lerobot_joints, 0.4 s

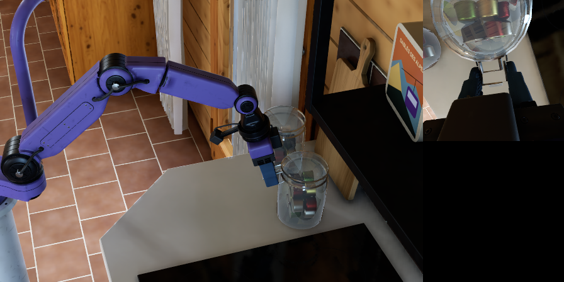R joints -10 -24 42 70 0 51 1, 578 319 132, 24 15 -96, 55 -84 0, 38. Camera 1033 -802 1173, -37 69 -62, 88 47 0
{"j1.pos": -9.6, "j2.pos": -24.1, "j3.pos": 42.3, "j4.pos": 70.2, "j5.pos": -0.3, "j6.pos": 51.1, "j7.pos": 0.6, "grip.pos": 41}

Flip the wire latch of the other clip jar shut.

{"j1.pos": -9.6, "j2.pos": -24.0, "j3.pos": 42.5, "j4.pos": 70.2, "j5.pos": 0.1, "j6.pos": 51.0, "j7.pos": 0.3, "grip.pos": 53}
